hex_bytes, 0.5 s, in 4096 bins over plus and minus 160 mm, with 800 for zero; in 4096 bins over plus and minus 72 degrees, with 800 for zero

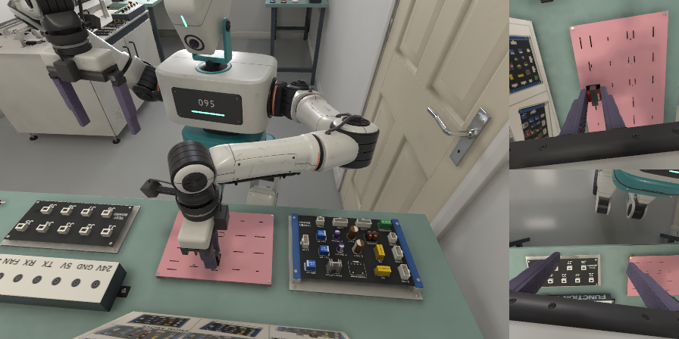R -345 342 524, 0 100 0, 97 0 -25, 128. L -97 521 285, 0 100 0, 8 0 100, 24. Base. Camera 583, -1 69 73, 100 1 0

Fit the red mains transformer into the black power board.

800800800800800800000483820685800800800E3A800800800
